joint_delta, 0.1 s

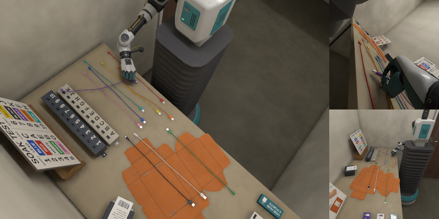R joints -27 25 110 97 -46 -97, 297 -141 842, 44 42 -79, 32 75 58, 0, tips 17 38 106, 19 51 108, 7 45 63, -10 43 56, -22 42 52. Torso joints 458. Base. Camera 755 381 2041, -36 -20 -91, -68 73 11

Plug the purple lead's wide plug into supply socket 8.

R502501500500498507500t500500499i499504498m499500506r500499504l501499504 B500500500
